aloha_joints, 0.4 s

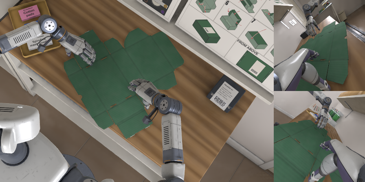R joints 44 41 -57 88 96 -54 -54, 541 -111 905, 3 21 -98, 20 96 21, 96, tips 15 -12 123, 21 106 124, 4 106 125, -13 107 122, -28 104 102. L joints 31 46 -38 86 97 -64 -67, 529 211 888, 4 -21 -98, -20 96 -21, 96, tips 15 12 123, 21 -106 124, 4 -106 125, -13 -107 122, -28 -104 102. Torso joints 776. Base. Camera 64 -320 2385, 31 15 -94, 60 -80 7
[0.546, 0.795, -0.666, 1.495, 1.697, -1.122, -1.166, 1.00, 0.015, 0.012, 0.123, 0.021, -0.106, 0.124, 0.004, -0.106, 0.125, -0.013, -0.107, 0.122, -0.028, -0.104, 0.102, 0.773, 0.719, -0.990, 1.540, 1.667, -0.944, -0.938, 1.00, 0.015, -0.012, 0.123, 0.021, 0.106, 0.124, 0.004, 0.106, 0.125, -0.013, 0.107, 0.122, -0.028, 0.104, 0.102, 0.776, 0.000, 0.000, 0.000]

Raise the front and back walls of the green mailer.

[0.539, 0.778, -0.671, 1.465, 1.693, -1.114, -1.191, 1.00, 0.015, 0.012, 0.123, 0.021, -0.106, 0.124, 0.004, -0.106, 0.125, -0.013, -0.107, 0.122, -0.028, -0.104, 0.102, 0.757, 0.666, -0.991, 1.440, 1.669, -0.932, -1.015, 1.00, 0.015, -0.012, 0.123, 0.021, 0.106, 0.124, 0.004, 0.106, 0.125, -0.013, 0.107, 0.122, -0.028, 0.104, 0.102, 0.776, 0.000, 0.000, 0.000]
